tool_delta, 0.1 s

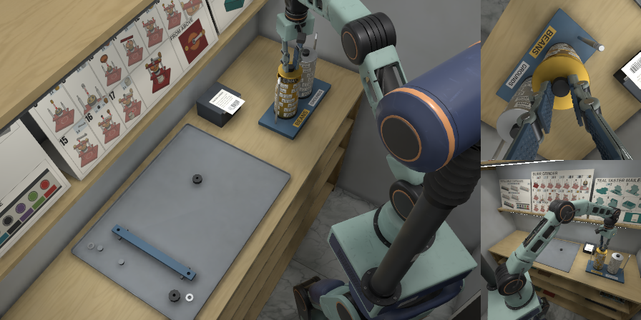R 158 1009 1115, 1 100 -1, -92 0 -39, 23. Base. Camera 1252, 0 81 59, 100 0 0

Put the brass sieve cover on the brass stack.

R500500502500500500493 B500500500
